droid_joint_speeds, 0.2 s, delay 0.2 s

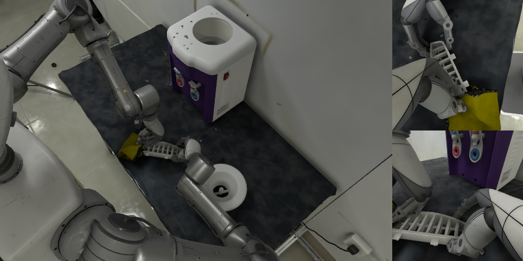R joints 33 48 -77 116 15 -31 86, 480 -27 29, -21 53 -82, 93 36 0, 40, tips 14 21 134, 25 78 136, 7 76 135, -11 72 131. L joints 88 39 -119 121 76 -41 49, 412 89 52, -49 37 -79, -41 70 59, 3, tips 16 -34 136, 26 -53 135, 4 -52 136, -11 -51 131. Torso joints 751. Base. Camera 100 -424 1088, 41 32 -85, 64 -77 1

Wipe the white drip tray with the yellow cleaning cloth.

[0.00, 0.00, 0.00, 0.00, 0.00, 0.00, 0.00, 0.76, 0.000, 0.000, 0.000, 0.000, 0.000, 0.000, 0.000, 0.000, 0.000, 0.000, 0.000, 0.000, -0.04, 0.00, 0.00, 0.10, -0.17, -0.03, 0.18, 1.00, 0.000, 0.000, 0.000, 0.000, 0.000, 0.000, 0.000, 0.000, 0.000, 0.000, 0.000, 0.000, 0.000, 0.000, 0.000, 0.00]
